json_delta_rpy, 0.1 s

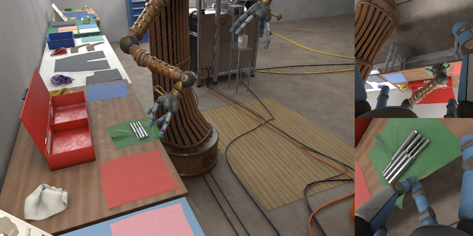R 258 -763 882, -42 -51 -75, 48 58 -66, 0, tips 0 -9 183, 121 0 175, 1 5 181, -117 0 177. L 561 -263 1240, -29 -18 -94, 94 -22 -25, 195, tips 0 110 179, 146 0 157, 0 -110 179, -146 0 157. Base. Camera 984 -1693 1599, -46 73 -51, 86 51 -3

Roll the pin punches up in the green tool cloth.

{"right": {"position": {"x": -1.5, "y": -1.4, "z": 4.9}, "rotation": {"roll": 1.5, "pitch": -1.2, "yaw": 0.0}, "index": {"index_x": -1.6, "index_y": 0.0, "index_z": 0.4}}}
